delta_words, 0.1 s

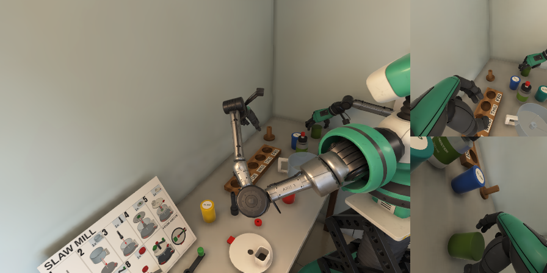R 540 767 1173, 5 90 42, -99 0 14, 74, tips 15 2 124, 24 91 125, 7 91 125, -10 40 66, -21 39 60. L 148 527 875, 49 87 5, 10 1 -100, 34, tips 15 -23 124, 24 -71 125, 6 -71 125, -10 -40 66, -22 -39 60. Base. Camera 1692, -8 53 84, 99 14 0

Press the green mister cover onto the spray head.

R down 6 close 1t500501500i500499500m500499500r500500500l500500500 L right 0 close 1t500500500i500500500m500500500r500500500l501500500
